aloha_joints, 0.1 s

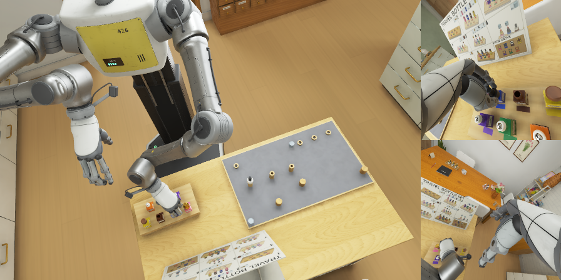R joints 99 42 -65 104 -109 94 -98, 562 10 548, 0 0 -100, 100 0 0, 104, tips 9 -10 133, 25 112 135, 7 113 135, -11 113 131. L joints 68 24 -110 97 42 -88 154, 571 75 88, 0 0 -100, -68 -74 0, 19, tips 15 -31 134, 26 -67 136, 7 -65 135, -11 -43 72. Torso joints 878. Base. Camera 951 365 1253, -51 -9 -86, 5 99 -13
[1.185, 0.413, -1.913, 1.701, 0.731, -1.540, 2.689, 0.18, 0.015, -0.031, 0.134, 0.026, -0.067, 0.136, 0.007, -0.065, 0.135, -0.011, -0.043, 0.072, 1.734, 0.729, -1.138, 1.820, -1.903, 1.638, -1.715, 1.00, 0.009, -0.010, 0.133, 0.025, 0.112, 0.135, 0.007, 0.113, 0.135, -0.011, 0.113, 0.131, 0.878, 0.000, 0.000, 0.000]

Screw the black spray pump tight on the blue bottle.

[1.206, 0.427, -1.952, 1.725, 0.693, -1.493, 2.653, 0.02, 0.017, -0.048, 0.130, 0.025, -0.058, 0.134, 0.007, -0.062, 0.133, -0.011, -0.043, 0.069, 1.735, 0.729, -1.137, 1.819, -1.902, 1.638, -1.716, 1.00, 0.009, -0.010, 0.133, 0.025, 0.112, 0.135, 0.007, 0.113, 0.135, -0.011, 0.113, 0.131, 0.877, 0.000, 0.000, 0.000]
